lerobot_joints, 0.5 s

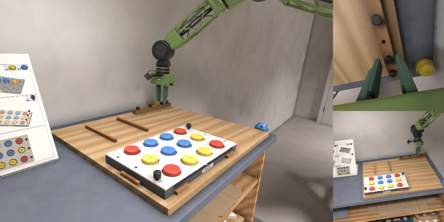R joints 17 68 63 0 49 -66, 1046 -307 46, 0 0 -100, 75 -67 0, 30. Torso joints 783. Base. Camera 1043 732 301, -2 -96 -28, -100 1 5
{"j1.pos": 17.3, "j2.pos": 68.2, "j3.pos": 63.2, "j4.pos": 0.2, "j5.pos": 48.8, "j6.pos": -65.7, "grip.pos": 28, "t1.pos": 783.1, "forward.pos": 0.0, "left.pos": 0.0, "turn_left.pos": 0.0}

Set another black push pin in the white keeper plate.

{"j1.pos": 17.4, "j2.pos": 68.8, "j3.pos": 63.0, "j4.pos": 0.2, "j5.pos": 48.3, "j6.pos": -65.7, "grip.pos": 28, "t1.pos": 783.2, "forward.pos": 0.0, "left.pos": 0.0, "turn_left.pos": 0.0}
